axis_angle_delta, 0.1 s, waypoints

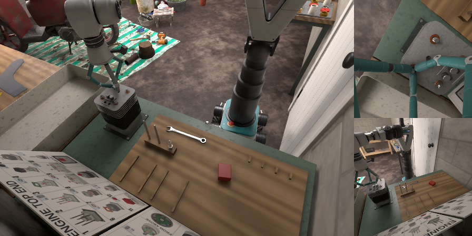R 458 -521 147, 0 0 -100, 99 -11 0, 7, tips 0 -8 164, 9 5 167, -9 6 167. Base. Camera 905 -74 662, -57 -25 -78, -32 94 -7

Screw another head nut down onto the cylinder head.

position: -0.1 0.0 0.1; rotation: 0.00 0.00 -1.00 25.1; gripper: 0.0; thumb: 0.0 0.4 -0.1; index: -1.4 -0.5 -0.9; middle: 1.2 -0.7 -0.9
base: 0.0 0.0 0.0
